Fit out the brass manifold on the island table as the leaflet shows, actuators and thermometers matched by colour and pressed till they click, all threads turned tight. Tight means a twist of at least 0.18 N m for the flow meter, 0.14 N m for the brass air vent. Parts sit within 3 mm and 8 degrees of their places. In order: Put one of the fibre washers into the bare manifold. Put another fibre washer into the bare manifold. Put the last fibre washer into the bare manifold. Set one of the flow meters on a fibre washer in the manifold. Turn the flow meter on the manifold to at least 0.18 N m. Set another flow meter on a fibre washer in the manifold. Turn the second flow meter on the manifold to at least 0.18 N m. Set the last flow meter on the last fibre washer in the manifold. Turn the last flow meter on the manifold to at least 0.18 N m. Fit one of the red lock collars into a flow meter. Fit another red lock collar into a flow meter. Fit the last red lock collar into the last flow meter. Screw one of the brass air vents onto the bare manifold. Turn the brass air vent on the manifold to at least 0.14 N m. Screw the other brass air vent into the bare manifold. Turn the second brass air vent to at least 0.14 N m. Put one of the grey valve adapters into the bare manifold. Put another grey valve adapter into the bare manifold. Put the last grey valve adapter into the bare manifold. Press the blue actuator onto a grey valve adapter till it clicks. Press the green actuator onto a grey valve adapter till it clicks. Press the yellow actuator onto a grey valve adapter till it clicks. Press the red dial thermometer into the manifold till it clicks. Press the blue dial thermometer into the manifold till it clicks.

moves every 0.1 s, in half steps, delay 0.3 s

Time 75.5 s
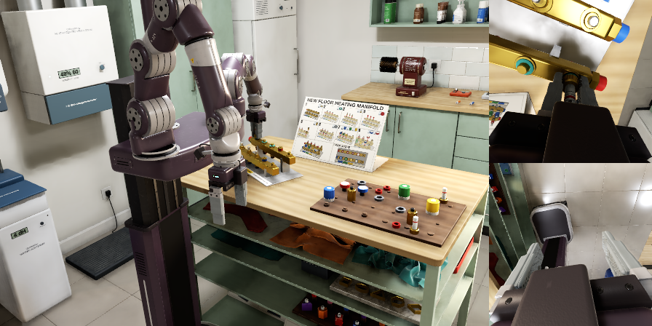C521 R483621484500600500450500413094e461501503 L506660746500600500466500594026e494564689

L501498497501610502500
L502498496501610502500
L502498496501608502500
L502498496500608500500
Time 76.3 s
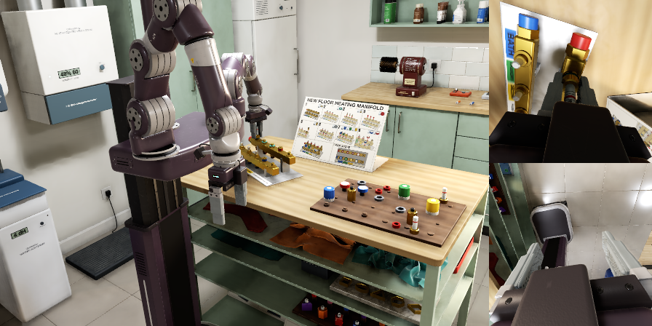C521 R483621484500600500450500413094e461501503 L506660746500600500593500537026e494564689

L501498497499608503500
L501498497499608503500
L501498497501610502500
L501498497501610502500
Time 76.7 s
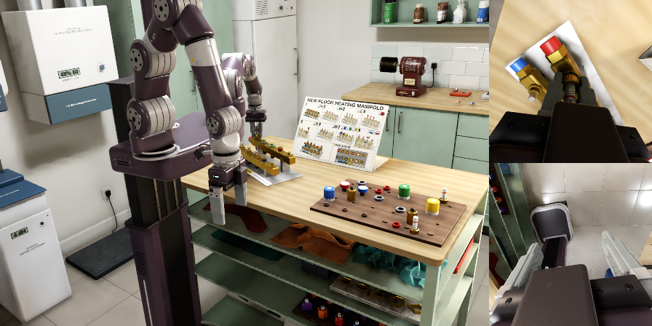C521 R483621484500600500450500413094e461501503 L506660746501600500590499457026e494564689

L501498497501610502500
L501498497501610502500
L501498497502610503500
L501498497504608502500
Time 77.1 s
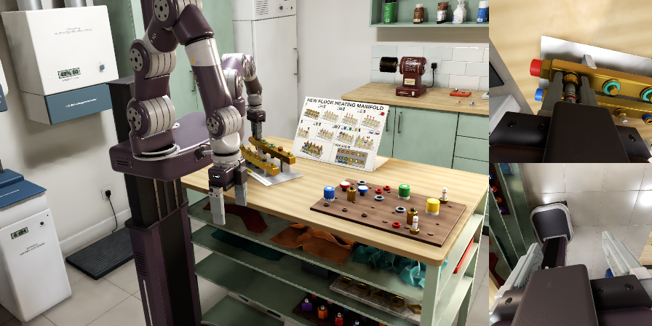C521 R483621484500600500450500413094e461501503 L506660746501600499530499405026e494565689

L501498497503608501500
L501498497500610500500
L501498497501610502500
L501498497501608502500
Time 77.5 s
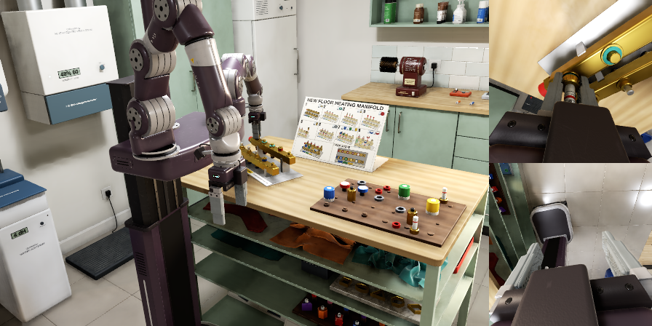C521 R483621484500600500450500413094e461501503 L506660745500600500442500419026e494564689

L501498497500608500500
L501498497500582500500
L501498497500536500500
L501498497500508500500
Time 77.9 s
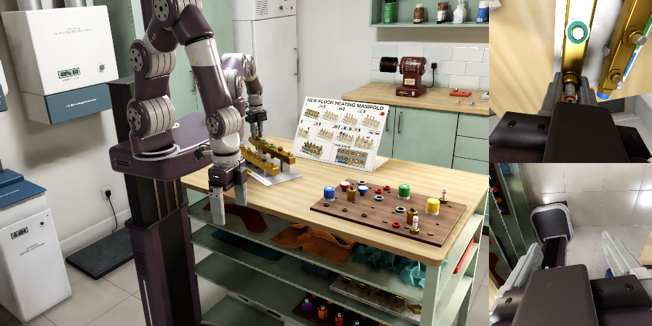C521 R483621484500600500450500413094e461501503 L506660745500600500403500477026e494564689

hold
L501498497500500500510
L501498497500500500508
hold
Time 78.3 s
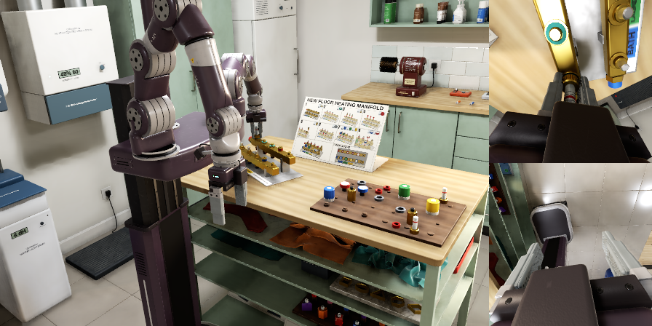C521 R483621484500600500450500413094e461501503 L506660745500600500400500493026e494564689

L499498498500472500500
L499498498500428500500
L499498498500400500500
L499498498502394499500
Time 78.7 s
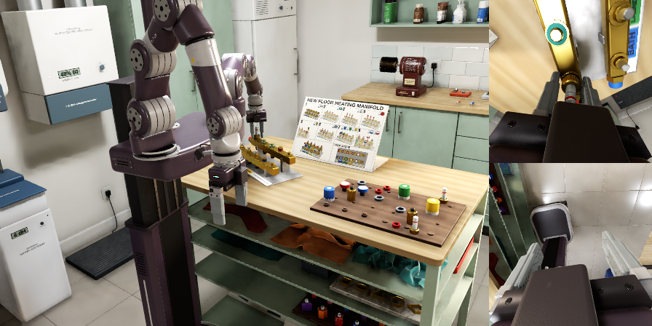C521 R483621484499600500450500413094e461501503 L506660745500600500401500486034e494564689

L501498497502394499500
L501496497499394498500
L499496498499392498500
L499498498500392500500
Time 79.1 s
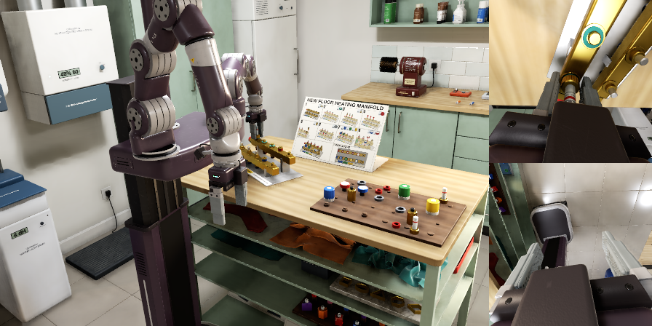C521 R483621484500600500450500413094e461501503 L506661745500600500439500421034e494564689

L499498498500394500500
L499498498500394500500
L498498497499392498500
L500498496501392497500
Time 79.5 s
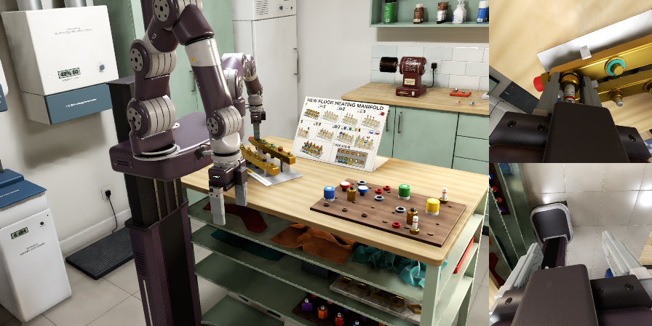C521 R483621484500600500450500413094e461501503 L506660746500600500515500401034e495564689

L501498497500394500500
L501498497500394500500
L499498498500394500500
L499498498501394497500
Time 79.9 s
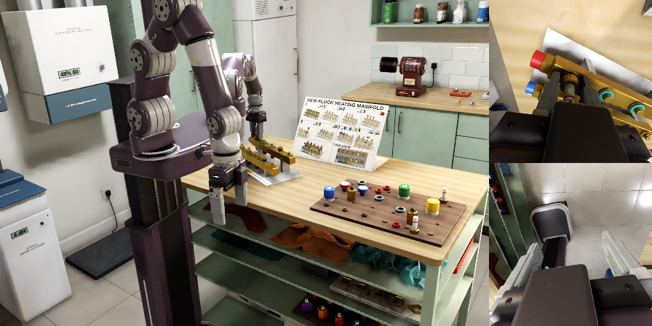C521 R483621484500600500450500413094e461501503 L506660745500600500582500443034e494564689

L499498498501392497500
L499496498500392500500
L499496498500394500500
L501498497501394497500
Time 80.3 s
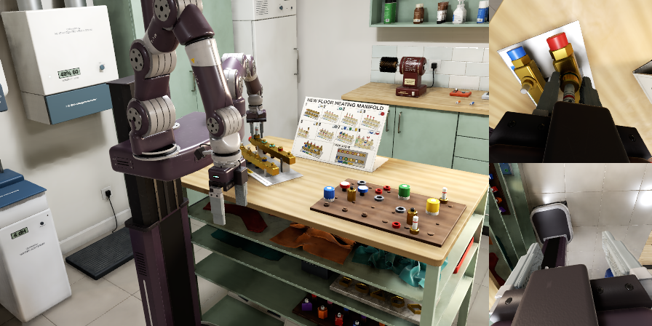C521 R483621484500600500450500413094e461501503 L506661745500600500596500529034e494564689

L501498497501394497500
L499498498500392500500
L499498498500392500500
L499498498502394499500
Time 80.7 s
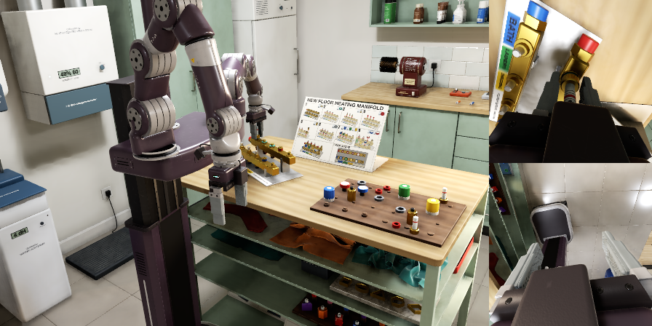C521 R483621484499600500450500413094e461501503 L506660745500600500554500584034e494564689

L499498498502394499500
L501498497499394498500
L501498497499420498500
L499498498500464500500
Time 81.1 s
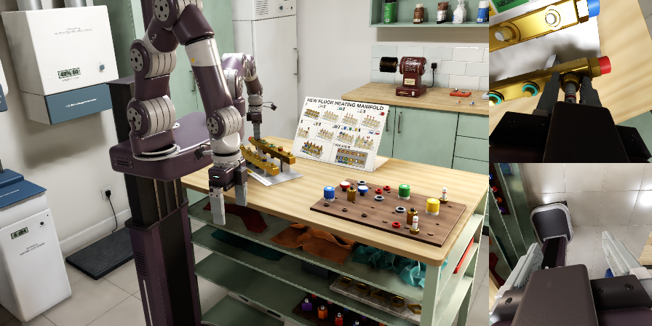C521 R483621484499600500450500413094e461501503 L506660745500600500477500597034e494564689

hold
L499498498500500500466
hold
hold
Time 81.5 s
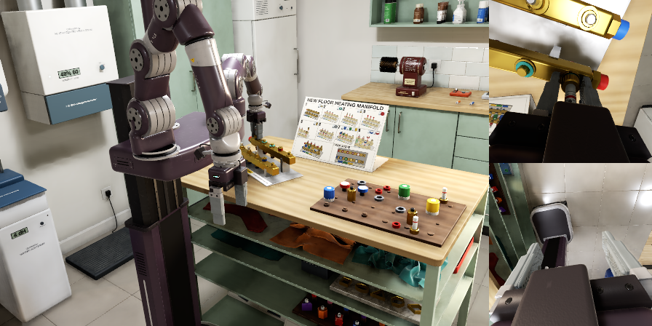C521 R483621484500600500450500413094e461501503 L506661745500600500444500583034e494565689

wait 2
L500498496500528500500
L500498496500568500500
L500498496501594502500
L500498496501600502500
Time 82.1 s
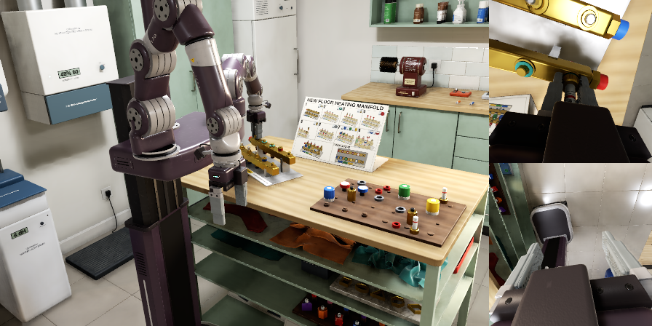C521 R483621484500600500450500413094e461501503 L506661746500600500446500584026e494565689

L501498497501602502500
L501498497501602502500
L501498497501602502500
L501498497500602500500
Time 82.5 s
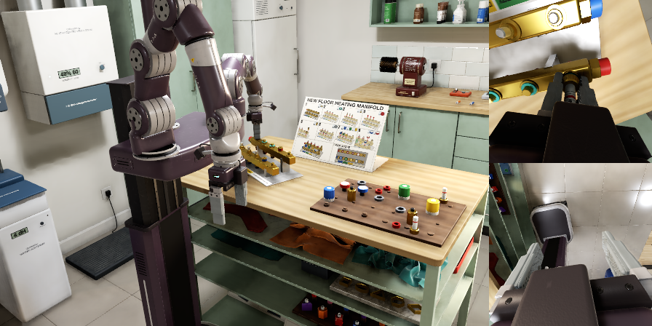C521 R483621484500600500450500413094e461501503 L506661745500600500521500598026e494565689

L501498497500600500500
L501498497501600502500
L501498497501602502500
L501498497501602502500
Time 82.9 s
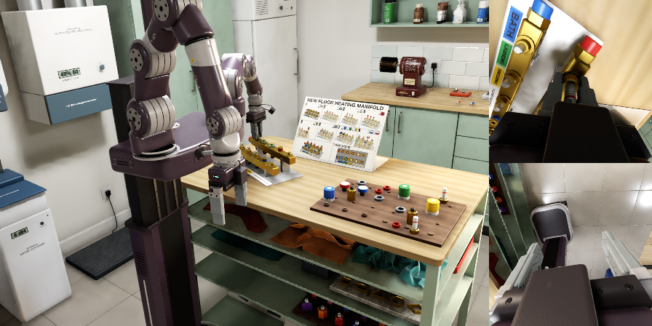C521 R483621484500600500450500413094e461501503 L506661745500600500577500563026e494565689

L501498497501602502500
L501498497501602502500
L501498497501588502500
L501496497501566502500
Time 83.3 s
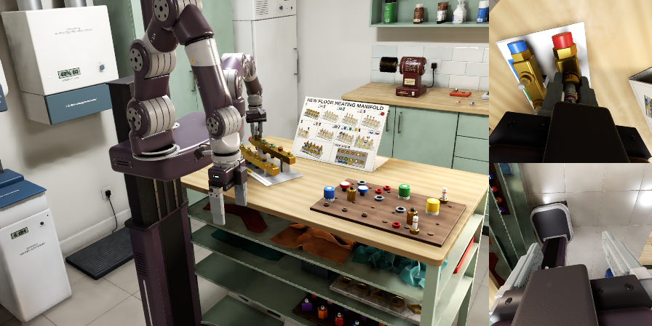C521 R483621484500600500450500413094e461501503 L506661745500600500600500492026e494564689

L501496497501552502500
L502496499501548502500
L502496499501536502500
L502496499500518500500
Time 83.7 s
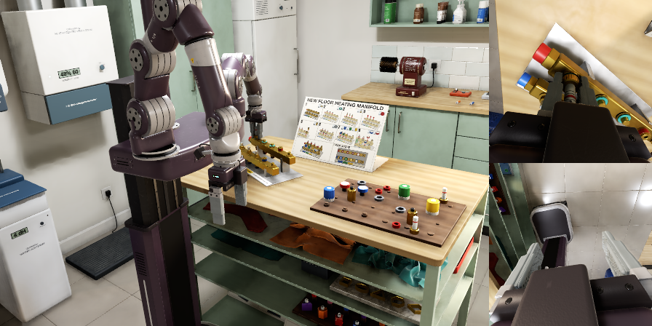C521 R483621484500600500450500413094e461501503 L506661745500600500576500435026e494564689

hold
hold
L503496498500504500500
L503496498500516500500
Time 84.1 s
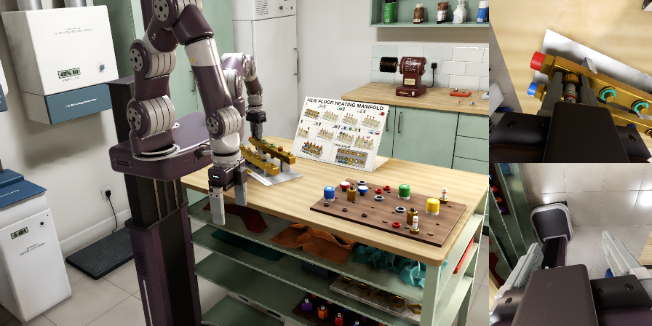C521 R483621484500600500450500413094e461501503 L506661745500600500565500424026e494564689

L502496499500528500500
L501496497500522500500
hold
hold
